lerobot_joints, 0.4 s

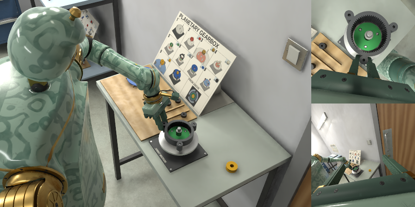R joints 21 60 22 107 -73 87 -64, 414 -332 1318, 39 92 -7, 92 -39 -6, 110. L joints 0 65 -20 126 76 -81 -151, 351 315 899, 26 -17 -95, -58 -82 -1, 22. Torso joints 396. Base. Camera 256 -589 1867, 5 73 -69, 100 -7 0
{"right_j1.pos": 20.8, "right_j2.pos": 59.7, "right_j3.pos": 22.4, "right_j4.pos": 107.0, "right_j5.pos": -72.6, "right_j6.pos": 86.7, "right_j7.pos": -63.6, "right_grip.pos": 100, "left_j1.pos": -0.3, "left_j2.pos": 64.7, "left_j3.pos": -20.2, "left_j4.pos": 125.9, "left_j5.pos": 75.5, "left_j6.pos": -80.6, "left_j7.pos": -151.2, "left_grip.pos": 20, "t1.pos": 396.3, "forward.pos": 0.0, "left.pos": 0.0, "turn_left.pos": 0.0}

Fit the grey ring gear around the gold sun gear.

{"right_j1.pos": 20.7, "right_j2.pos": 59.7, "right_j3.pos": 22.5, "right_j4.pos": 107.0, "right_j5.pos": -72.6, "right_j6.pos": 86.7, "right_j7.pos": -63.6, "right_grip.pos": 100, "left_j1.pos": -0.8, "left_j2.pos": 63.7, "left_j3.pos": -20.6, "left_j4.pos": 124.4, "left_j5.pos": 74.5, "left_j6.pos": -79.1, "left_j7.pos": -152.8, "left_grip.pos": 8, "t1.pos": 396.3, "forward.pos": 0.0, "left.pos": 0.0, "turn_left.pos": 0.0}
